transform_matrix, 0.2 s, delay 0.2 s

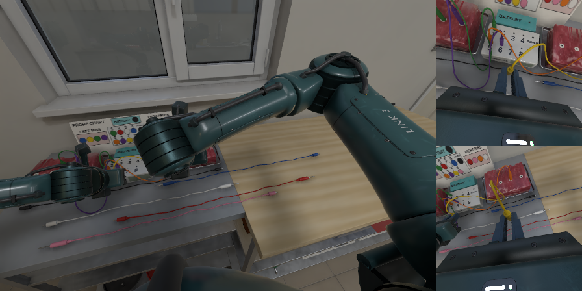R 424 -7 229, 68 -7 -73, -6 -100 3, 11. L 523 220 106, 70 4 -72, 0 -100 -5, 11. Base. Head -14 39. Camera 112 -20 516, 75 -19 -63, -25 -97 0
right matrix: 0.735 -0.062 0.676 0.424 -0.022 -0.997 -0.068 -0.007 0.678 0.035 -0.734 0.229; gripper: 0.011
left matrix: 0.717 -0.003 0.697 0.523 -0.038 -0.999 0.035 0.220 0.696 -0.052 -0.716 0.106; gripper: 0.011
base: 0.000 0.000 0.000
head: -0.249 0.679

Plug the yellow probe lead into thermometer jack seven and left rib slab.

right matrix: 0.716 -0.089 0.692 0.424 -0.061 -0.996 -0.064 0.003 0.695 0.003 -0.719 0.230; gripper: 0.000
left matrix: 0.720 -0.003 0.694 0.604 -0.002 -1.000 -0.003 0.222 0.694 0.001 -0.720 0.092; gripper: 0.000
